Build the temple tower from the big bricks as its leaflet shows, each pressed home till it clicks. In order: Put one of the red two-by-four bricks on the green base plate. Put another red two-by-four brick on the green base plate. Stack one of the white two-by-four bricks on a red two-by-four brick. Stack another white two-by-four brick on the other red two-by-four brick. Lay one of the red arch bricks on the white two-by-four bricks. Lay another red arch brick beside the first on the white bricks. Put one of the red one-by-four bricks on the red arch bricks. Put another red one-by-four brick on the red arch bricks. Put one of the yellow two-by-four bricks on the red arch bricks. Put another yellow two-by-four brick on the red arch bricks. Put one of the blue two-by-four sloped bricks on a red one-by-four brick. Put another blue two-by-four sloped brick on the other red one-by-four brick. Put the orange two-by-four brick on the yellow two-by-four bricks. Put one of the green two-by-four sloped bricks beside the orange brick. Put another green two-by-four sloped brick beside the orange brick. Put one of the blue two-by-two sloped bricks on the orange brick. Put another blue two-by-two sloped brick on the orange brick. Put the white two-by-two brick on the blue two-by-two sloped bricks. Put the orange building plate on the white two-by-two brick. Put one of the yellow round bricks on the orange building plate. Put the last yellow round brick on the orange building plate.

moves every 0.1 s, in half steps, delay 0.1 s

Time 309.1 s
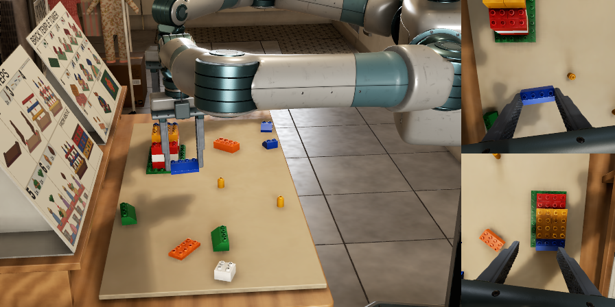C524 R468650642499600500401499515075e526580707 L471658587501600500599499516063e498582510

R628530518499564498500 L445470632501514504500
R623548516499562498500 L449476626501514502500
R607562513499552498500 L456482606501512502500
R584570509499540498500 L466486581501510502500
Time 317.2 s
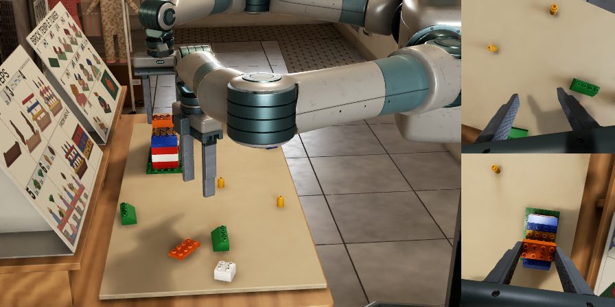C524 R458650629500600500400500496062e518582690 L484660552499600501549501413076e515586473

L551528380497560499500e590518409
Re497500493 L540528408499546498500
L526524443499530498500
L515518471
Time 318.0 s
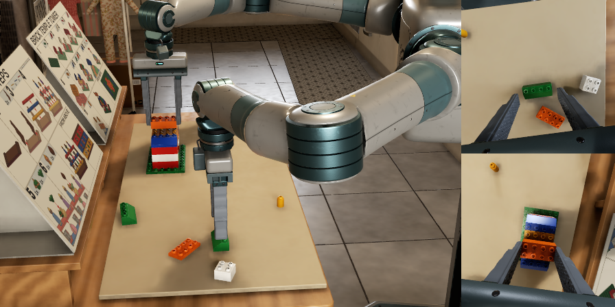C524 R457651629500600500400500495062e518582690 L494668528500600500510500400076e534590453

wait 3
R505496502 L502498506
L502496506
R506496504
hold
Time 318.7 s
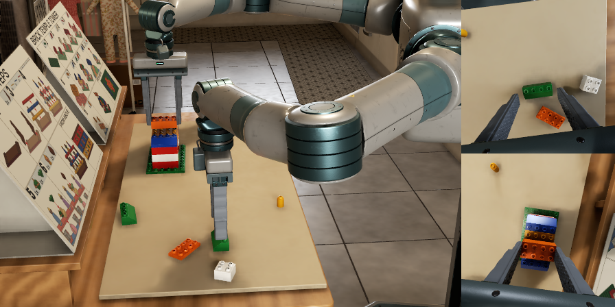C524 R458651629500600500400500495062e518582690 L494668528500600500510500400076e534590454

hold
hold
R502504499
R502512499
R503514501
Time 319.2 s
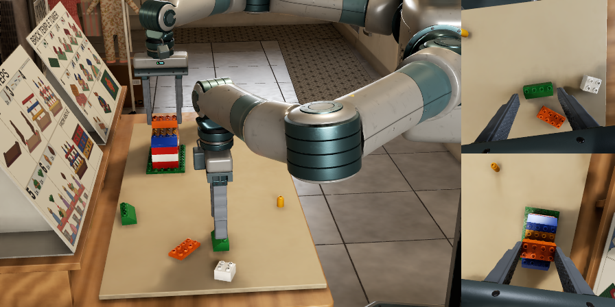C524 R458651629500600500400500495062e518582690 L494668528500600500510500400076e534590454

R503512503498502501500
R502506506
hold
R499500503500500500500
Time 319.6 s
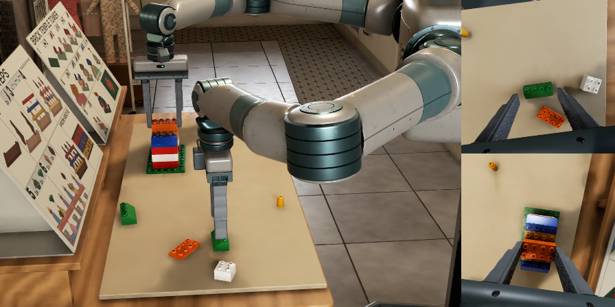C524 R458653629499600500400499496062e518583691 L493668528500600500510500400076e534590454

R500502500
R502502499
R504504499
R504512500
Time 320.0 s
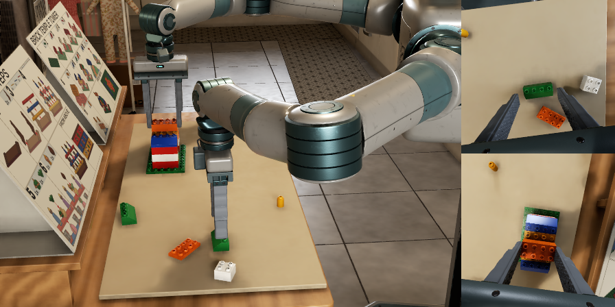C524 R458653629500600500400500496062e518583690 L494667528500600500510500400076e534590454

R503520501
R503526501
R503530501
hold
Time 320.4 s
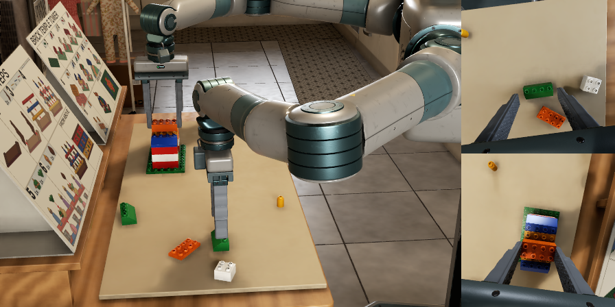C524 R458654629499600500400499496062e518584690 L494667528500600500510500400076e534590454

hold
hold
L501516502
L501534502
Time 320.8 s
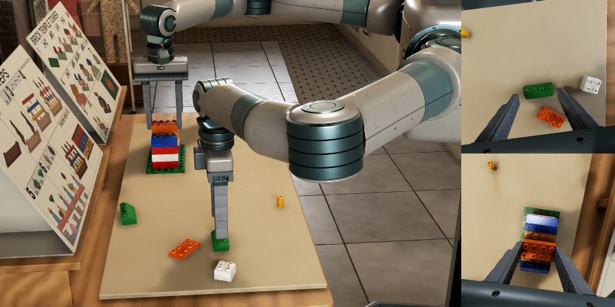C524 R458654629499600500400499496062e517584690 L494668528500600500510500400076e533590454

L501544502
L500540500
L501528502
R503524501 L501514502
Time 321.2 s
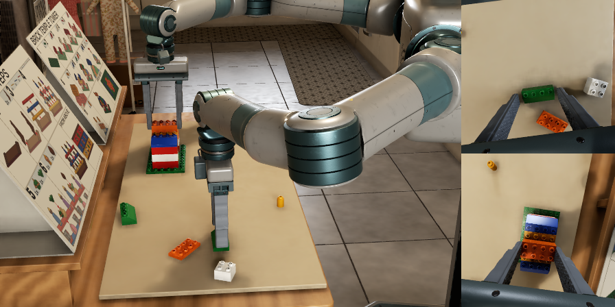C524 R458654629499600500400499496062e517584690 L494673528500600500510500400076e533593454

hold
hold
hold
L500498500498500501472
hold
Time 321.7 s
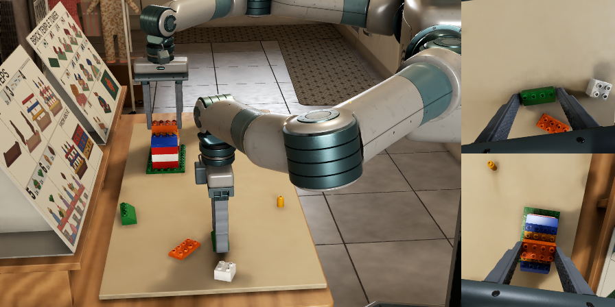C524 R458654629499600500400499496062e517584690 L494675528500600500510500400076e533593454

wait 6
L499500503
hold
hold
R503510501 L499484503
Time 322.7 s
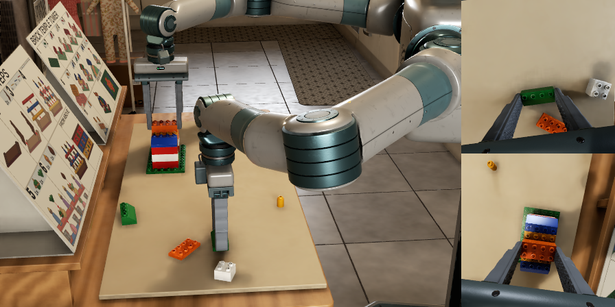C524 R458654629499600500400499496062e517584690 L494675528500600500510500400063e533593454

R503500501 L498470505500498500500
R503498501 L491452522500490500500
R503498501500500500513 L485444546500480500500
L473442581500464500500
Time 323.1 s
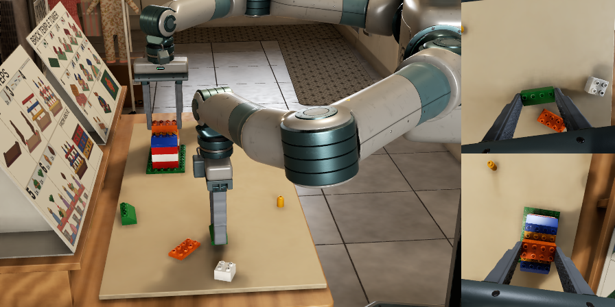C524 R458654629499600500400499496064e518584691 L493671530500600500512500401063e532592455

R504494500 L462446610500448500500
R505472502e500480496 L452450633500438500500e400474610
R507452506 L448454646500434500500e399470625
R520448518 L447458650501432502500
